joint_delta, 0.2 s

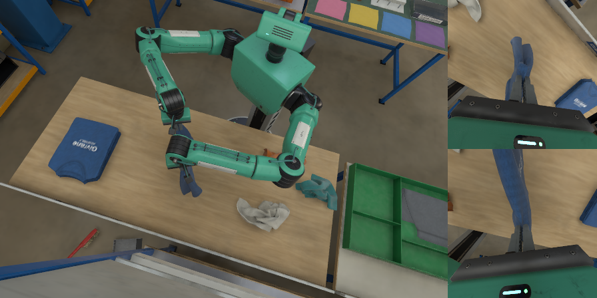R joints 106 27 -86 97 106 -100 17, 558 -71 1215, 0 0 -100, 82 -57 -1, 4. L joints 110 21 -95 76 107 -96 112, 661 84 1219, 1 -1 -100, 83 -55 1, 5. Torso joints 695. Base. Camera 786 351 2123, -31 -22 -93, -72 69 8

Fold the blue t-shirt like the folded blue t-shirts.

R498495505459491486395496 L512496488486512500557495
